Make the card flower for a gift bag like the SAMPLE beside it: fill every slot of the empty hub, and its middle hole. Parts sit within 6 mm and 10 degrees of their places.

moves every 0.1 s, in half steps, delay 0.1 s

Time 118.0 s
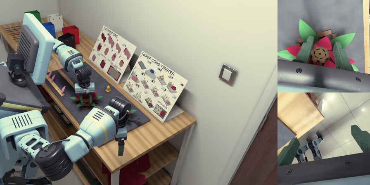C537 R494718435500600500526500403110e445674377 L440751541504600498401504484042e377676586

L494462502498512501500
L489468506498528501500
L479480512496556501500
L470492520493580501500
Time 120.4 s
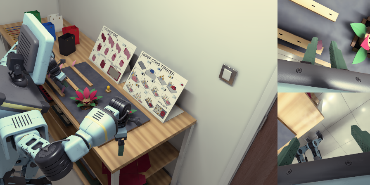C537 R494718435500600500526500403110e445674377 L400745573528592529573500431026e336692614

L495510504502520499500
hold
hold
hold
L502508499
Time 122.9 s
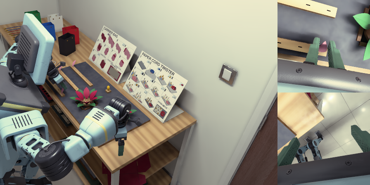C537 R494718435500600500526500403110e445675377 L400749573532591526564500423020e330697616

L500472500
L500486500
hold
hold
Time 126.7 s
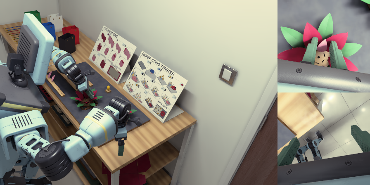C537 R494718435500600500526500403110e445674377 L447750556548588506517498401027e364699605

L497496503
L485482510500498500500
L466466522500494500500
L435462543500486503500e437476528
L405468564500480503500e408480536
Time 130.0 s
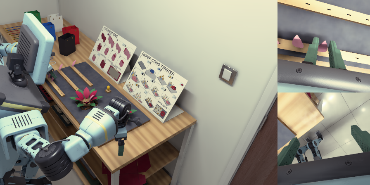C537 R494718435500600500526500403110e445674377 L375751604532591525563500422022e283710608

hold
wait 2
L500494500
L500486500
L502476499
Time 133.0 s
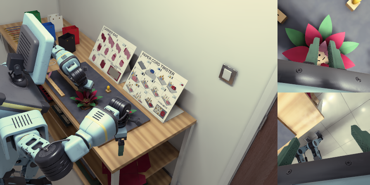C537 R494718435500600500526500403110e445674377 L440746562518588545593500463020e377691594

L502510499
L502510499
L500508500
L501508502
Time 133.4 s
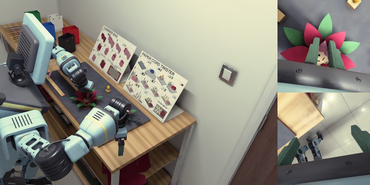C537 R494718435500600500526500403110e445674377 L441748562518588545593500463020e377691593

L501506504
L501506504
L500506503
L500506500
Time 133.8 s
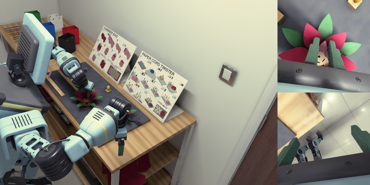C537 R494718435500600500526500403110e445674377 L441749563518588545593500463020e377692594

L500504500
hold
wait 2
L500502500
L500504500
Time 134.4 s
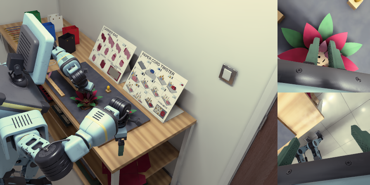C537 R494718435500600500526500403110e445674377 L441750563518588545593500463020e377693594

L500504500
L500502500500500500507
hold
hold
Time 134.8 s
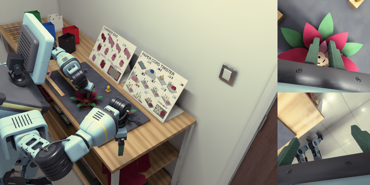C537 R494718435500600500526500403110e445674377 L441751563518588545593500463024e377693594

hold
L500498500
L497484503
L489468506500502500500
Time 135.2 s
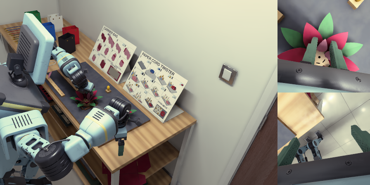C537 R494718435500600500526500403110e445674377 L441750563518588545593500463027e377693594

L466468522500506500500
L440478541498512501500
L411490562497518503500
L391498576496522501500e364506577
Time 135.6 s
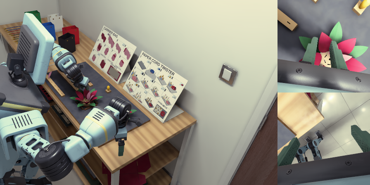C537 R494718435500600500526500403110e445674377 L432744569520588543590500457027e369690600

L384502582497522503500e342510572
L381502582497524503500e331524555
L381502582497524503500e317534538
L379502583497524503500e308540515
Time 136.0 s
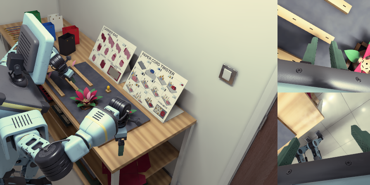C537 R494718435500600500526500403110e445674377 L407744587526589536581499442027e337693614

L379502583498522504500
L380502580498522504500
L387504577498522504500
L399508569498520504500
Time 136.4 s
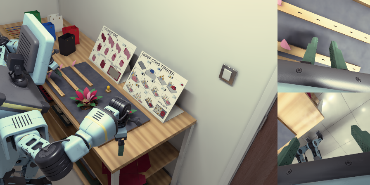C537 R494718435500600500526500403110e445675377 L381745604531590530570500429027e296704613

L425510551498514504500
L454510532498510501500
L480506516
L494504505
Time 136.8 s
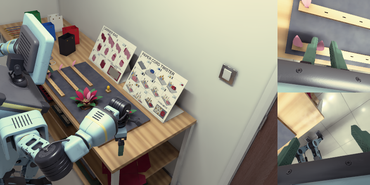C537 R494718435500600500526500403110e445675377 L367746614532591525563499422027e274712603

hold
hold
L499508498
L499516498
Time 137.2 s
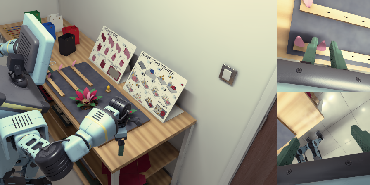C537 R494718435500600500526500403110e445675377 L367747614532591525563499422027e273713602

L500518500
L500516500501500502496
L500512500
L500508500
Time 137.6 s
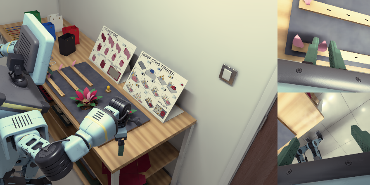C537 R494718435500600500526500403110e445675377 L367751614531591526563500422023e273713602

hold
hold
hold
L500500500500500500497
hold
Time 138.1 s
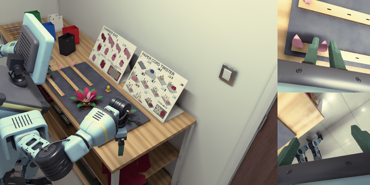C537 R494718435500600500526500403110e445675377 L367751614531591526563500422023e273713602

hold
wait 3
L500494500
L500486500
L500476500
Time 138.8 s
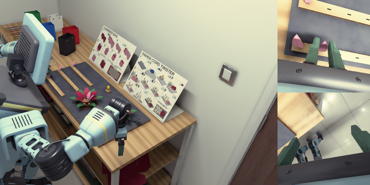C537 R494718435500600500526500403110e445675377 L367751614531591526563500422020e273713602

L500468500
L502472499
hold
L500496500
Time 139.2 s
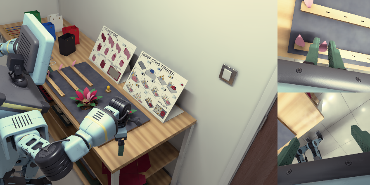C537 R494718435500600500526500403110e445675377 L367745614531591526563500422020e274712603

hold
hold
hold
L515480490499490498500
L532460476500478497500
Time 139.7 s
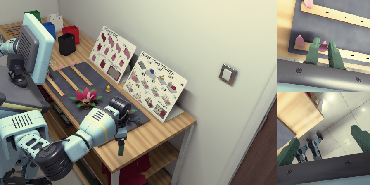C537 R494718435500600500526500403110e445675377 L367744613531591526564500423020e274712603

L555456457502462499500
L575460444502448499500e635432555
L588472434502440499500e666416545
L591488431502438499500e680418524
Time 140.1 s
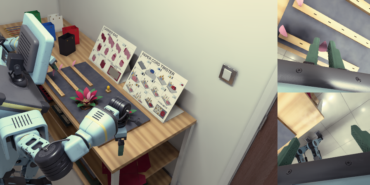C537 R494717435500600500526500403110e445674377 L380735604523591535584500446020e293703612

L591498428502436499500
L593498427503436497500
L595500423504434499500
L599500419504430499500
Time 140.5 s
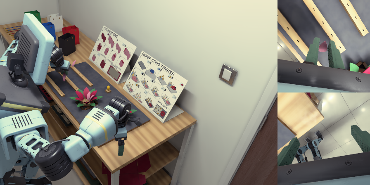C537 R494718435500600500526500403110e445674377 L400734588504590544599500490020e332688614

L604500412503428500500e666466416
L604504410503428500500e644450392
L601508412504430499500e624458383
L580526430503446497500e592480401
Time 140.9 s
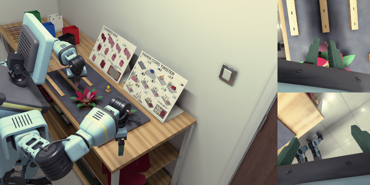C537 R494718435500600500526500403110e445674377 L422735570479588543591501542020e368680596

L555548453502464499500e562500431
L529552479499480498500e535514467
L511540494
L503522500
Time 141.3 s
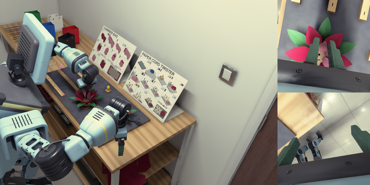C537 R494718435500600500526500403110e445674377 L432744561469588537578500563020e383679581

L500508500
L500502500
hold
hold
L500504500
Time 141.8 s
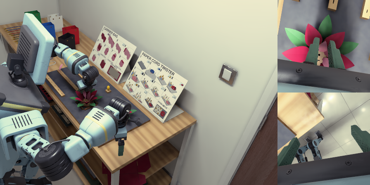C537 R494718435500600500526500403110e445674377 L432746561470588537578500563020e384681581

L502508499
L503512500
L501510502
L498508501
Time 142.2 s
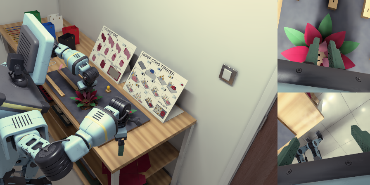C537 R494718435500600500526500403110e445674377 L432747561470588537578500563020e384681581

L497506503
L497506503
L498506501
L498506501
